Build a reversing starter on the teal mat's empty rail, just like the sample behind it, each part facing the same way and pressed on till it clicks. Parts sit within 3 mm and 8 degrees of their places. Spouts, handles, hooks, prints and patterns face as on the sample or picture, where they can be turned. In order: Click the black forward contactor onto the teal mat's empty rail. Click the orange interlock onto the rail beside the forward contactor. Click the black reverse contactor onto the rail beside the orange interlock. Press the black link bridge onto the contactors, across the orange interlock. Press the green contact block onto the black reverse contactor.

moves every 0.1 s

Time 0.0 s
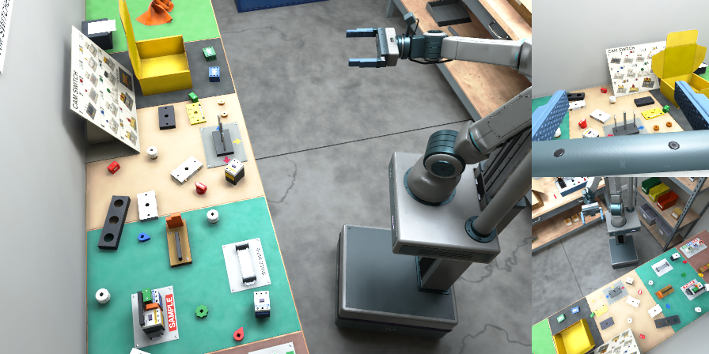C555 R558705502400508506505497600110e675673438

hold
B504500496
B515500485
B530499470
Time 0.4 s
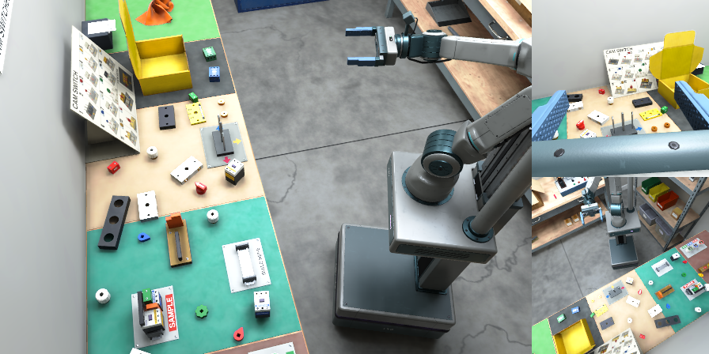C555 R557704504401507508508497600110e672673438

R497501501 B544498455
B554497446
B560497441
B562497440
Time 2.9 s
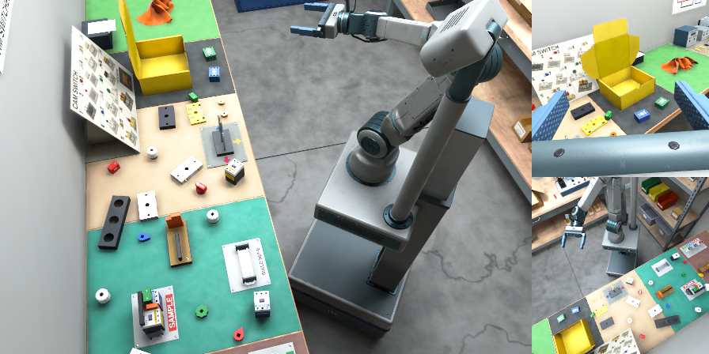C555 R524711543410520539540498592110e618670447

R462527502494503488500e473489515
R459532500494503487500e471489518
R456537497494503486500e468489520
R454542492493504486500e465490522
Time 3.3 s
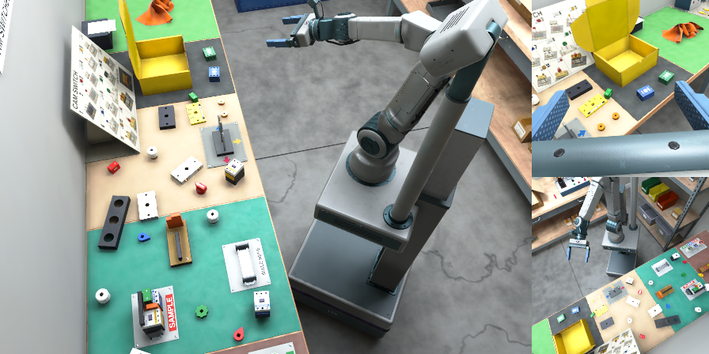C555 R507725543418540541544498590110e606666454

R453546487493504485500e463492524
R454549481493504485500e462494525
R456552475492504485500e461497527
R459553469492504486500e460499528
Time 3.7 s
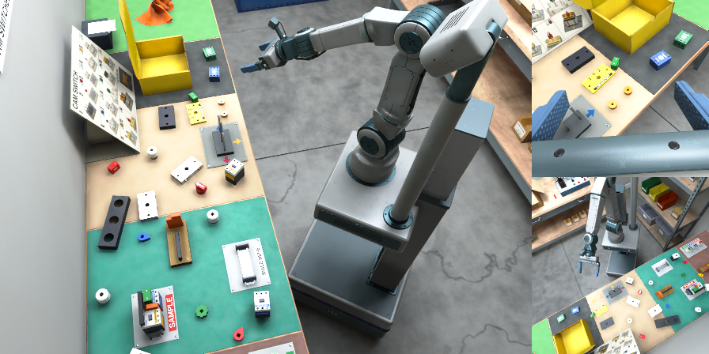C555 R490743536429558540548498588110e590663464

R462553463493504487500
R468551457493504487500
R473548452493503488500e463507528
R479544448492503489500e466509528
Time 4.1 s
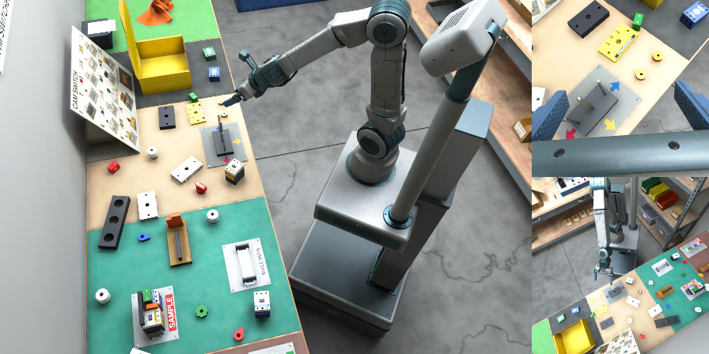C555 R475766516446576536553497585110e574664476

R485538448492504490500e468510528
R490532446493503490500e470511526
R494526447494502491500e473512525
R498520450494502492500e476513523
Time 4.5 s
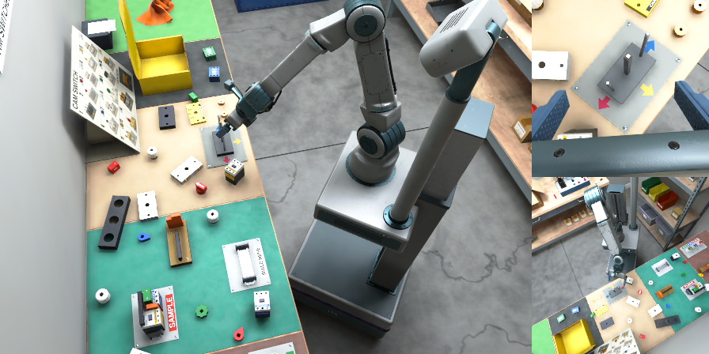C555 R471778497457584532556498583110e561669487

R501514454494502493500e479512521
R502509459494502494500e482512519
R504505464495502495500e485511517
R505502470496501496500e488510515
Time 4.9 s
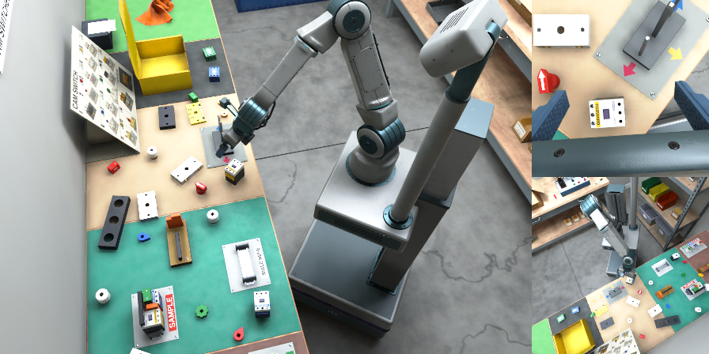C555 R472782478466591526559499581110e553674495

R504500476497501497500e490508512
R503500483497501498500e493506509
R502500490498501498500e495504506
R502500496
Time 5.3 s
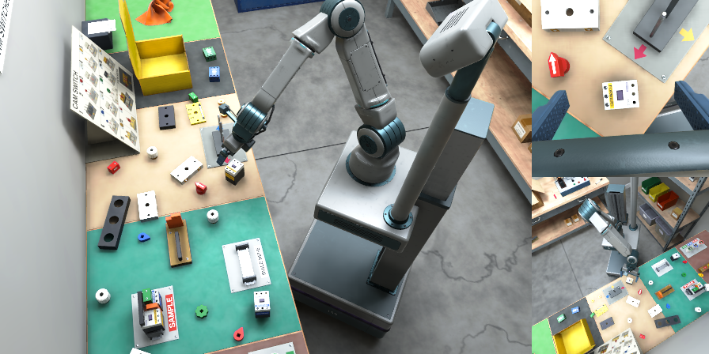C555 R473782471469592523560500580110e550677499

hold
R500500499
hold
hold
